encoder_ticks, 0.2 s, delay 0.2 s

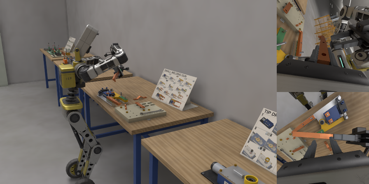R joints 116 19 -85 101 -64 98 -84, 355 -21 1136, 0 0 -100, 20 98 0, 44. L joints 85 43 -98 92 -1 69 -40, 378 23 1087, -48 -88 -2, -43 21 88, 26. Torso joints 418. Base. Camera -375 -2223 1664, 38 88 -30, 92 -39 0
3364,2267,1076,3196,1324,3160,1089,44,3016,2533,934,3095,2035,2832,1593,26,418,0,0,2048

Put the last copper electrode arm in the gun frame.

3437,2266,986,3199,1377,3092,1629,44,3103,2516,800,3093,2141,2842,2076,0,421,0,0,2048
